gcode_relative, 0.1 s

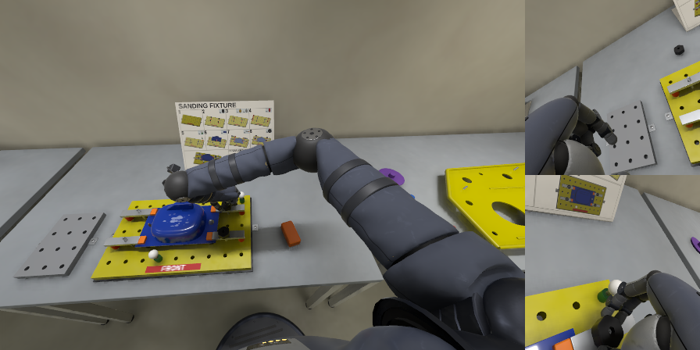R 504 20 83, 0 0 -100, 51 -86 0, 27, tips 11 26 124, 25 67 125, 6 68 125, -10 43 56, -22 42 51. L 361 469 302, -1 0 -100, -100 -9 1, 20, tips 15 -23 124, 15 -71 125, 6 -43 74, -10 -40 66, -21 -39 60. Base. Head -14 46. Camera 129 -18 599, 67 -17 -72, -24 -97 0

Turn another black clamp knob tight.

T1 G91 G1 X0.0 Y0.0 Z0.0 A0.0 B0.0 C-1.2 S11.7
T1 M100 (thumb) 1.0 0.2 0.0
T2 G91 G1 X0.0 Y0.0 Z0.0 A0.0 B0.0 C0.0 S19.6
